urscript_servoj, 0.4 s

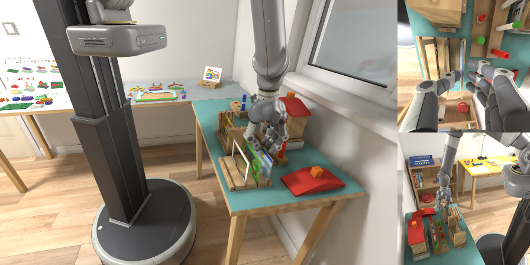R joints 2 57 0 108 13 12 -47, 572 -1 126, 9 5 -99, 89 44 10, 13, tips 0 -19 176, 30 17 178, 0 17 178, -30 17 178. Torso joints 947. Base. Camera 515 -580 500, -26 82 -52, 95 30 0
servoj([0.0320, 0.9947, 0.0027, 1.8835, 0.2266, 0.2094, -0.8140])
rq_move(233)
set_thumb([0.000, -0.019, 0.176])
set_index([0.030, 0.017, 0.178])
set_middle([0.000, 0.017, 0.178])
set_ring([-0.030, 0.017, 0.178])
set_torso([0.947])
set_base([0.000, 0.000, 0.0000])

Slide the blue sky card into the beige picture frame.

servoj([0.0350, 1.0060, 0.0059, 1.8788, 0.2282, 0.1991, -0.8129])
set_thumb([0.000, -0.020, 0.176])
set_base([0.000, 0.000, 0.0002])
